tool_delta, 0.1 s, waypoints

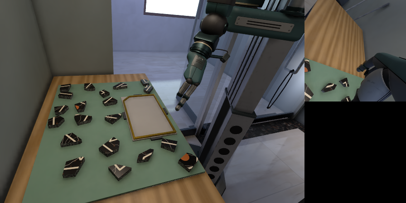R 120 265 429, -28 96 8, -27 0 -96, 72, tips 15 -12 123, 16 105 124, 6 44 74. Base. Camera 515, 6 56 83, 99 -11 0

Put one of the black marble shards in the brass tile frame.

R501500503500500501499t500500500i501500500m500499501 B500500500
